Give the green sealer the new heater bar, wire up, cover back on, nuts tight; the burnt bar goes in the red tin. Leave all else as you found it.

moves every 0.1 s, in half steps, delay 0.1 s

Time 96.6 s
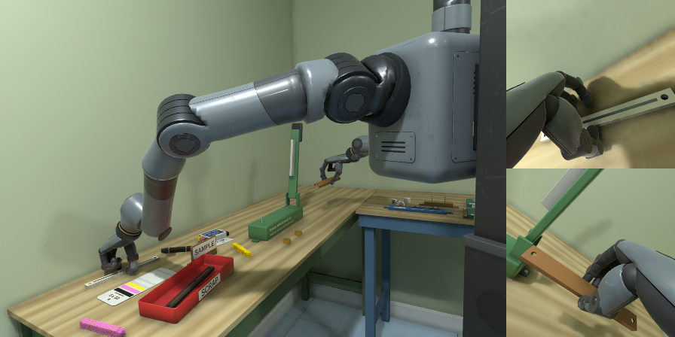C508 R578564595473594521426466558021t516526624i525562625m506563624r486543557e662520496 L401600464500600500592500462015t517476608i526432609m506456575r487460566e470501392

L505476497501500502500
L508452498503504505500
L513448498509510514500
L521458497513516523500
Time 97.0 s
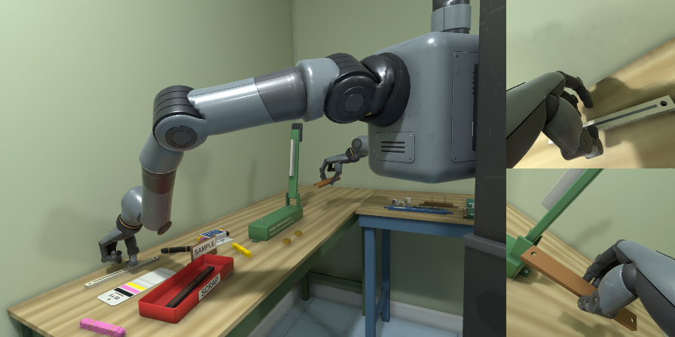C508 R578564595473594521426466558021t516526624i525562625m506563624r486543557e662520496 L401594465497600502591503459015t517476608i526432609m506456575r487460566e469498390

L522470496516518525500
L521476497516518525500
L521480497516518524500e506516475
Rt503512497m500495498 L520480495516518524500
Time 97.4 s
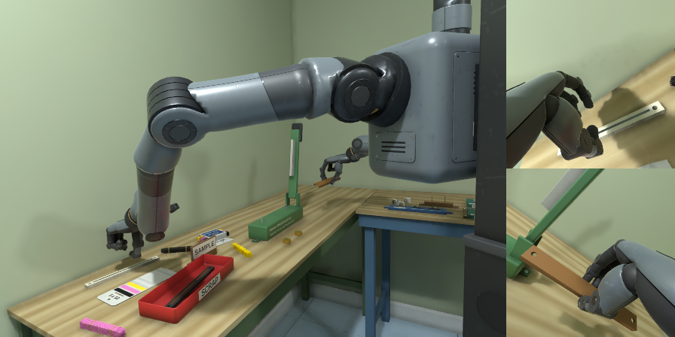C508 R578564595473594521426465558021t516526624i525562625m506563624r486543557e661520496 L404587466481597512584523450015t517476608i526432609m506456575r487460567e470496379

L517484494514516520500
L513490494510512515500
L506494495506506508500
hold
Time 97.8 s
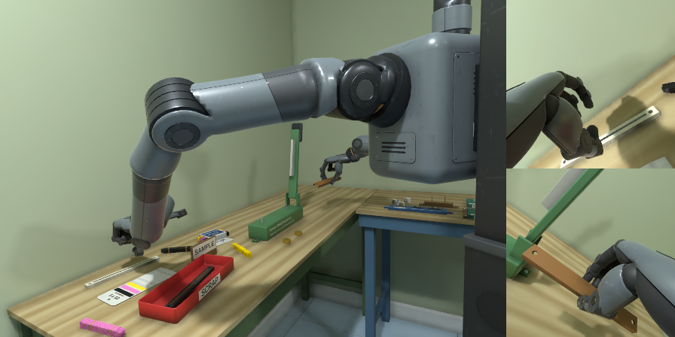C508 R578564595473594521426465558021t517525624i525562625m506562624r486543557e662520496 L407583467469592524573539444015t517476608i526432609m506456575r487460566e472497373

hold
Rt500512497
L500502496499500498500
L496506495497496493500
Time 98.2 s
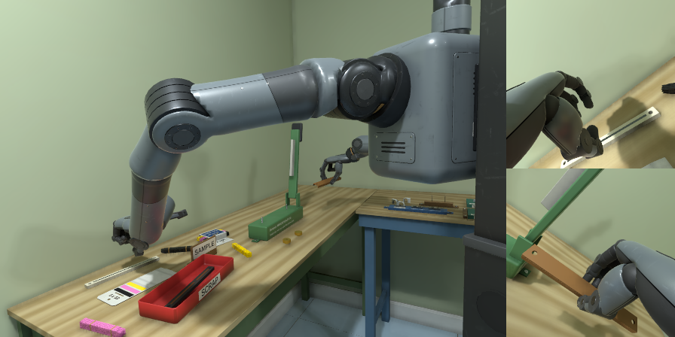C508 R578564595473594521426466558021t517525624i525562625m506562624r486543557e662520496 L407583467468591525572541443015t517476608i526432609m506456575r487460567e472498372

L492512497494492487500
L489518496490488483500
L488522497486484480500
L485524496485482478500
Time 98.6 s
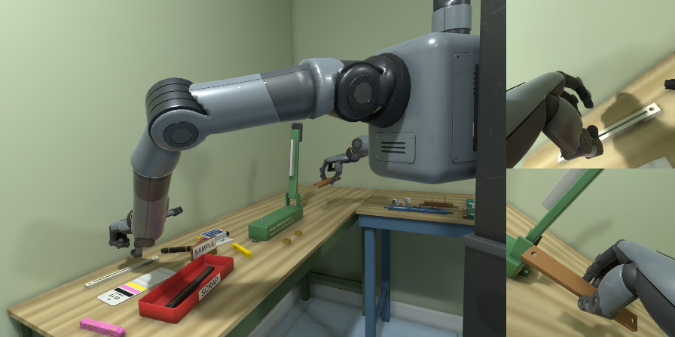C508 R578564595473594521426466558021t516525624i525562625m506562624r486543557e662520496 L405586466477596518579529447015t517476608i526432609m506456575r487460567e471497376

L485526496485482478500
L484528494487482477500
L486528493487484477500
L491530495489486481500
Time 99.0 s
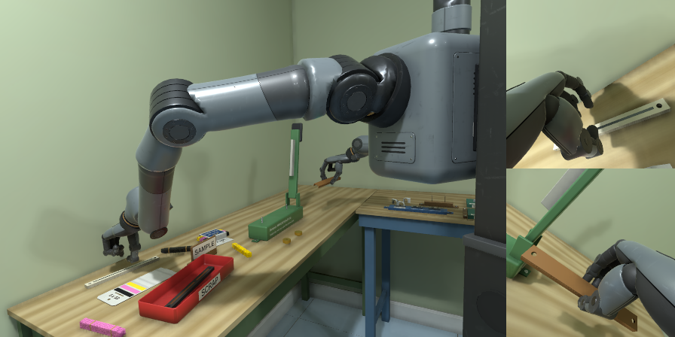C508 R578564595473594521426466558021t516525624i525562625m506562624r486543557e662520496 L402592465492600506589509456015t517476608i526432609m506456575r487460567e469496385

L494528496490490489500
L500528496495494494500
L503524496
L504518494
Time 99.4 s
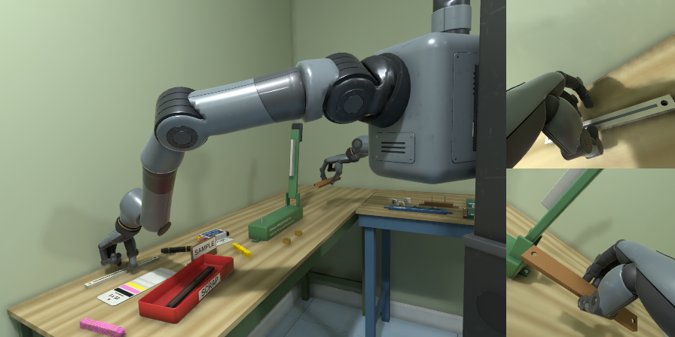C508 R578564595473594521426466558021t516525624i525562625m506562624r486543557e662520496 L400598465501600500592499461015t517476608i526432609m506456575r487460567e469498392

L502512495
L503508496
hold
hold
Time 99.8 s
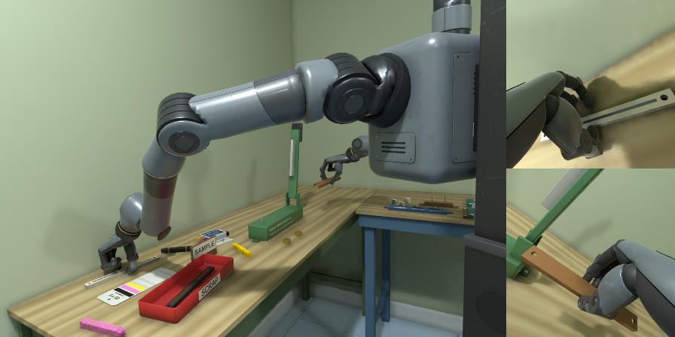C508 R578564595473594521426465558021t516525624i525562625m506562624r486543557e662520496 L400600464501600500592499461015t517476608i526432609m506456575r487460567e469501393

hold
L505474497502500504500
L509452496503502507500
L514446496507510514500
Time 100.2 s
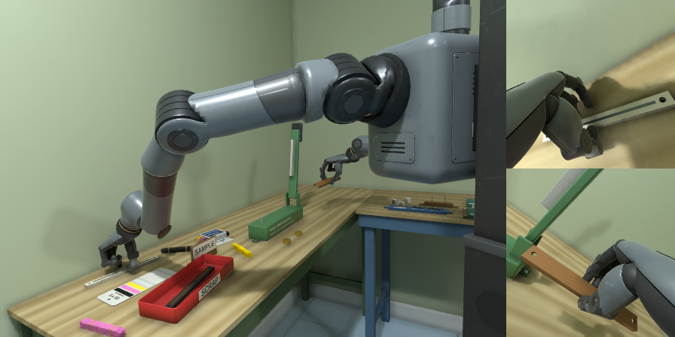C508 R578564595473594521426466558021t516525624i525562625m506562624r486543557e662520496 L401598465500600500592500461015t517476608i526432609m506456575r487460567e469499392

L521458497512516521500
L521468497516518525500
L521476497516518525500
L521478497516520525500e507514472
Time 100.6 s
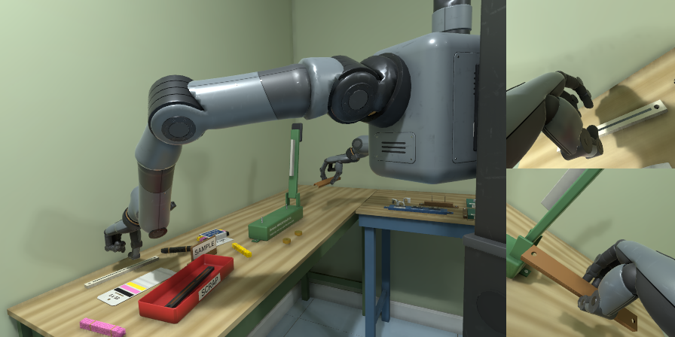C508 R578564595473594521426465558021t516525624i525562625m506562624r486543557e662520496 L403588465485599509587517453015t517476608i526432609m506456575r487460566e469495382

L520480495516520524500e507516477
L517484494514516520500e506520484
L513490494510510515500
L505496497506506508500
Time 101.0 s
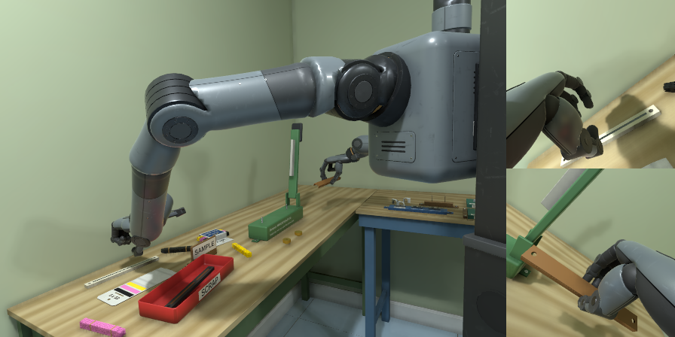C508 R578564595473594521426466558021t516525624i525562625m506562624r486543557e661520496 L407583467469592523573539444015t517476608i526432609m506456575r487460567e471496375

L503500496
hold
hold
L497506495497496495500
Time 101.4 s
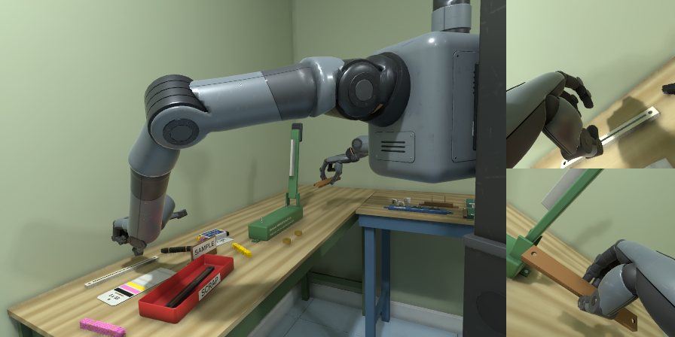C508 R578564595473594521426466558021t516525624i525562625m506562624r486543557e661520496 L407583467468591525571541443015t517476608i526432609m506456575r487460566e471496374

L493514494492492488500
L489520496489488481500
L487524495487484477500
L486526493487482477500
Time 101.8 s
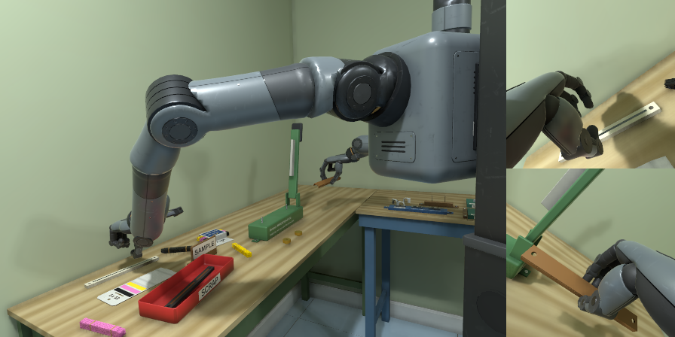C508 R578564595473594521426466558021t516525624i525562625m506562624r486543557e661520496 L405586466476596518579530447015t517476608i526432609m506456575r487460567e471496376

L487526491485482478500
L487528491485482478500
L487528491485482478500
L490530494489486481500
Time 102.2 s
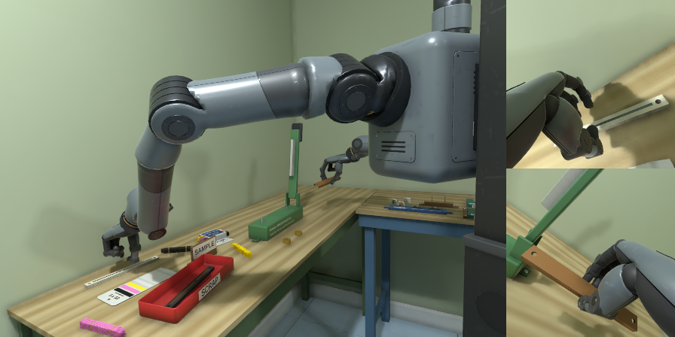C508 R578564595473594521426465558021t516525624i525562625m506562624r486543557e661520496 L402592464492600505589510456015t517476608i526432609m506456575r487460567e469495385

L493530494492490488500
L499528494495494494500
L502524495
L504518494
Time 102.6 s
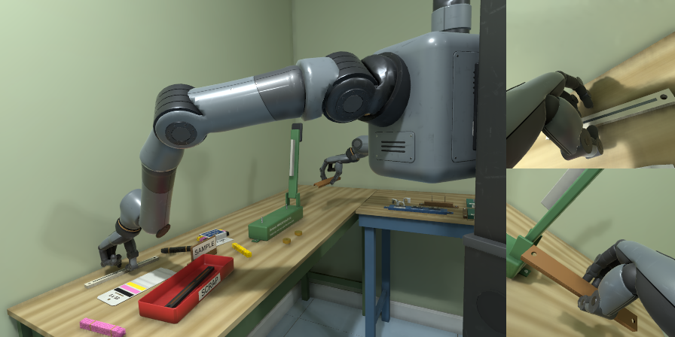C508 R578564595473594521426466558021t516525624i525562625m506562624r486543557e662520496 L401598463501600500592499462015t517476608i526432609m506456575r487460567e469497392

L505514496
hold
L504502498
hold
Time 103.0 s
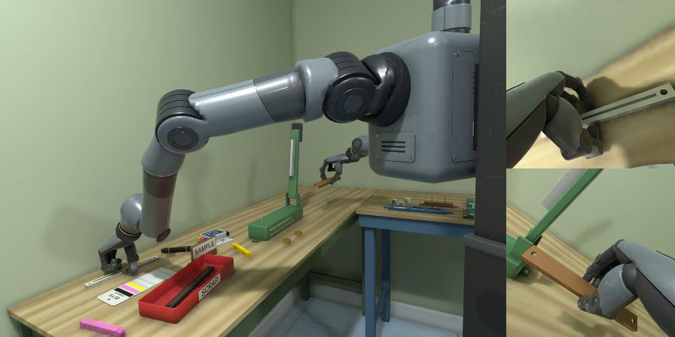C508 R578564595473594521426466558021t516525624i525562625m506562624r486543557e661520496 L401600463500600500592499462015t517476608i526432609m506456575r487460566e469499393

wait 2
L505502496
L505504496
L503506496
hold
L505506496
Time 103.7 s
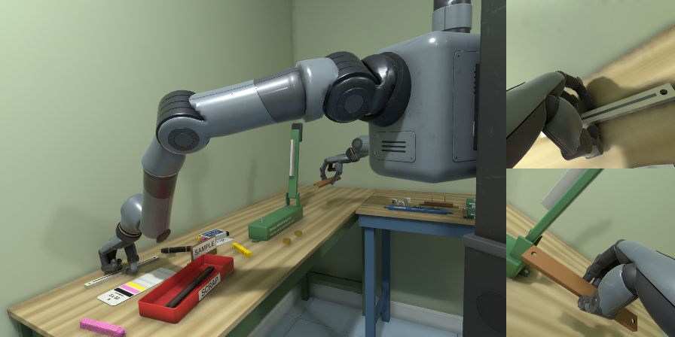C508 R578564595473594521426465558021t516525624i525562625m506562624r486543557e661520496 L401601463500600500592500462015t517476607i526432608m506456575r487460566e469500393

Li500499501
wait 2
Lt500495500i499504500
hold
Rt502512498 Li499505500
Li499504500
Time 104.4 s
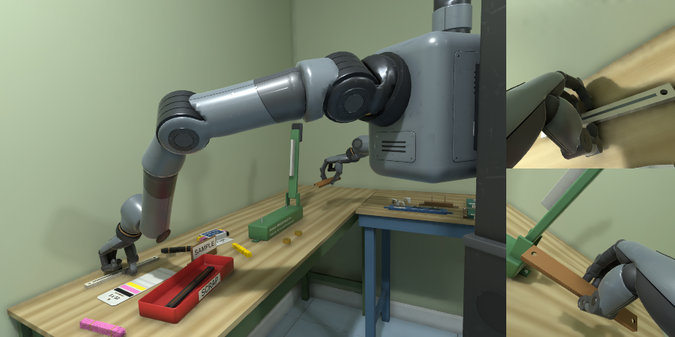C508 R578564595473594521426465558021t516525624i525562625m506562624r486543557e661520496 L401601463500600500592500462011t517473607i526435608m506456575r487460566e469500393

Li499504501
Lt500498501i499504501
Lt500497500i499504500
L505504496t500501500i500501500
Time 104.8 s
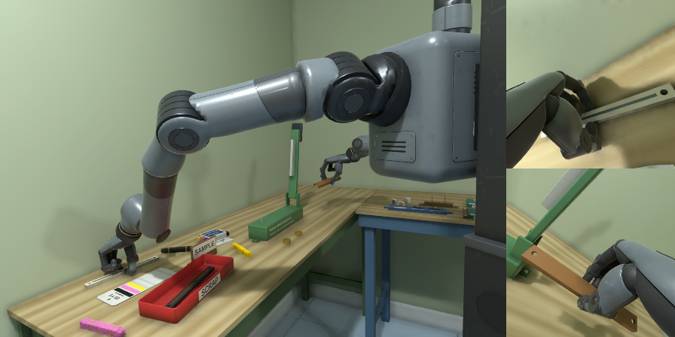C508 R578564595473594521426465558021t517525624i525562625m506562624r486543557e661520496 L401601463500600500592500462006t517470608i525440609m506456575r487460566e469500393

Lt501498498i500503498m500500499r500500499
Lt501495498i500505497m500500497r500500497
Lt501493498i499506497
Lt501493498i500507497m500500497r500500497
Lt501493498m500500497r500500497
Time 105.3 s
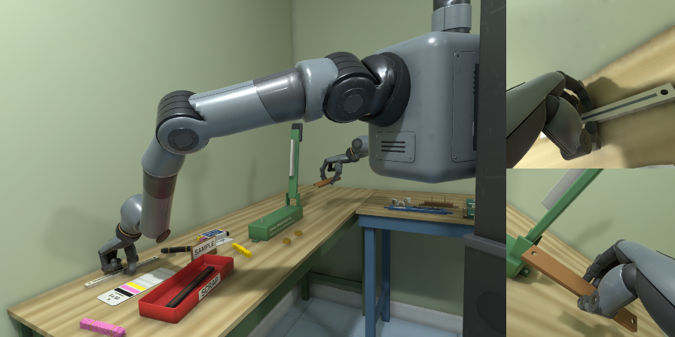C508 R578564595473594521426466558021t517525624i525562625m506562624r486543557e661520496 L401601463500600500592500462005t517470607i525440608m506456572r487460564e469500393

Lm500500497r500500497
Lm500500497r500500497
L504498498m500500497r500500497
L504492498
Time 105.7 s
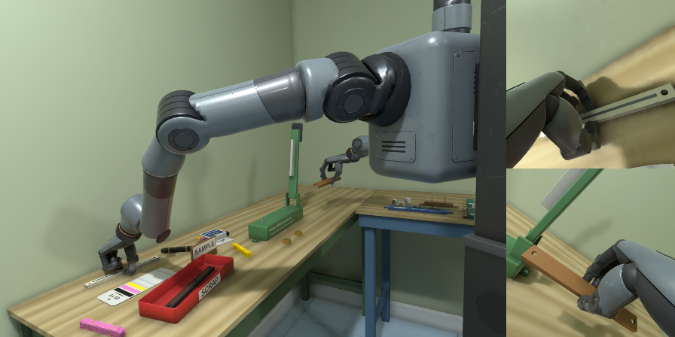C508 R578564595473594521426465558021t517525624i525562625m506562624r486543557e661520496 L401601463500600500592500462005t517469607i525440608m506456569r487460561e469500393

L503482496m500500497r500499498
L503470496
L504458498
L504446498m500499498r500499499
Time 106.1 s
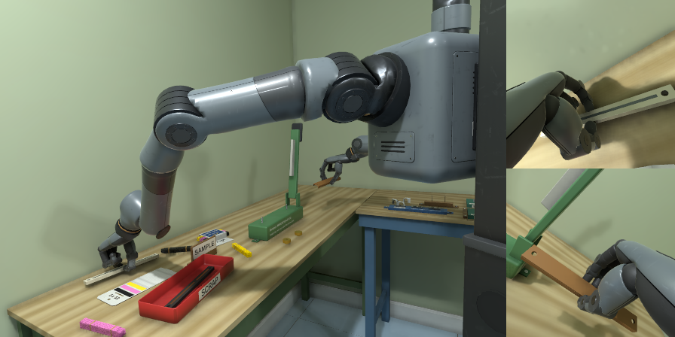C508 R578564595473594521426466558021t517525624i525562625m506562624r486543557e661520496 L401597463500600500592500462005t517469607i525440609m506456565r487459558e469497392

L516436506503500507500
L539430521507500519500
L559436532511498528500
L567448539515498533500
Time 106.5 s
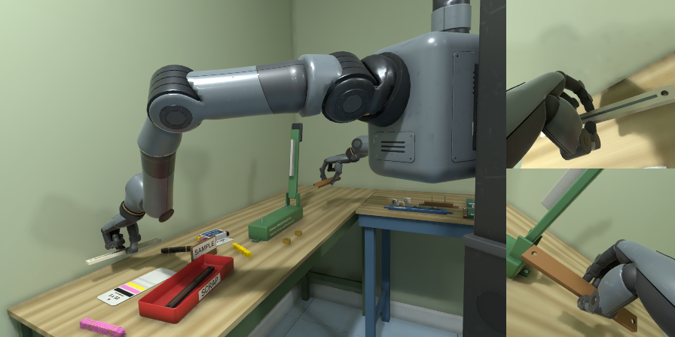C508 R578564595473594521426466558021t517525624i525562625m506562624r486543557e661520496 L404584466494600502592507462005t517469607i525440609m506455563r487458557e469489386

L572460545515500533500e497512512
L575466551515500533500
L579470555514500529500
L585480557510498522500
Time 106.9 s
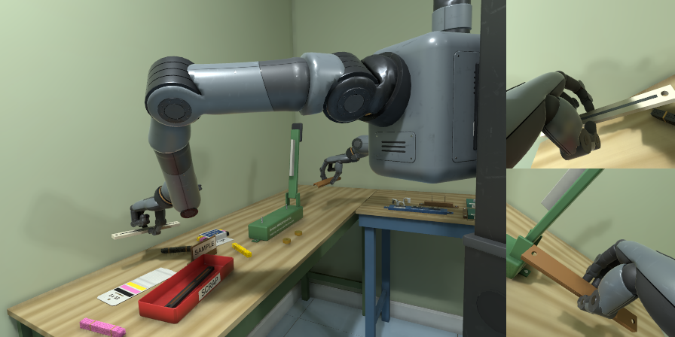C508 R578564595473594521426466558021t517525624i525562625m506562624r486543557e661520496 L418574477469594513587533464005t517469607i525440609m506455563r487458557e469488384

L587488563506498513500
L586496565
L586500563501500502500e508548572
L587500563e512546576
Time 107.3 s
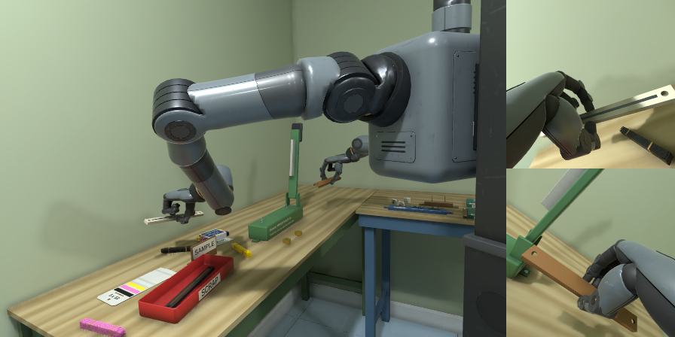C508 R578564595473594521426466558021t517525624i525562625m506562624r486543557e661520496 L433570489459590517583544467005t517469607i525440609m506455563r487458557e469496392

L588500564e517548578
L586500563500498500500e524550584
L586500563e530546587
L586500563e537544587
